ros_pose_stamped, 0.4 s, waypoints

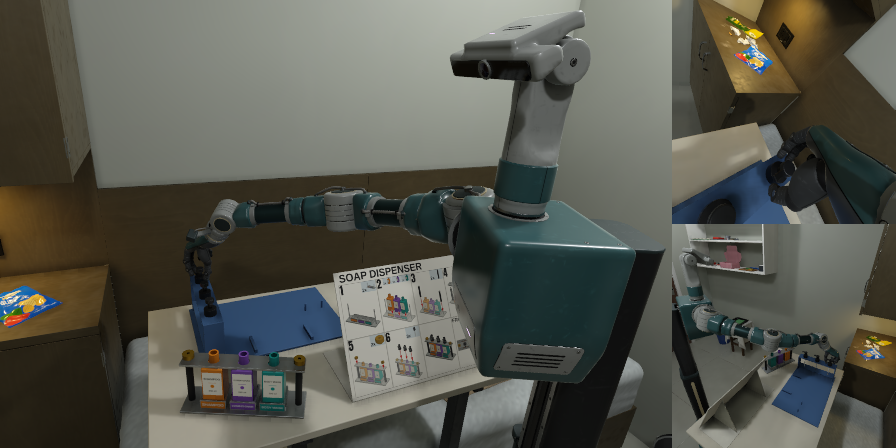R 715 -493 154, 0 -1 -100, 87 -49 0, 36, tips 15 21 125, 23 73 125, 6 73 126, -10 40 66, -21 39 60. Base. Camera 292 579 741, 3 -93 -36, -100 -5 5
pose: {position: {x: 0.7147, y: -0.4931, z: 0.1544}, orientation: {x: 0.862, y: 0.507, z: -0.002, w: 0.002}}
gripper: {position: 0.0364}
thumb: {thumb_x: 0.0152, thumb_y: 0.0212, thumb_z: 0.1250}
index: {index_x: 0.0234, index_y: 0.0727, index_z: 0.1254}
middle: {middle_x: 0.0060, middle_y: 0.0725, middle_z: 0.1256}
ring: {ring_x: -0.0101, ring_y: 0.0402, ring_z: 0.0658}
little: {little_x: -0.0215, little_y: 0.0389, little_z: 0.0596}
base: {forward: 0.0000, left: 0.0000, turn_left: 0.000}

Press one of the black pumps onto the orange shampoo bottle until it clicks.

pose: {position: {x: 0.7147, y: -0.4929, z: 0.1451}, orientation: {x: 0.862, y: 0.508, z: -0.002, w: 0.002}}
gripper: {position: 0.0102}
thumb: {thumb_x: 0.0171, thumb_y: 0.0457, thumb_z: 0.1176}
index: {index_x: 0.0225, index_y: 0.0599, index_z: 0.1226}
middle: {middle_x: 0.0060, middle_y: 0.0589, middle_z: 0.1215}
ring: {ring_x: -0.0101, ring_y: 0.0402, ring_z: 0.0633}
little: {little_x: -0.0210, little_y: 0.0389, little_z: 0.0571}
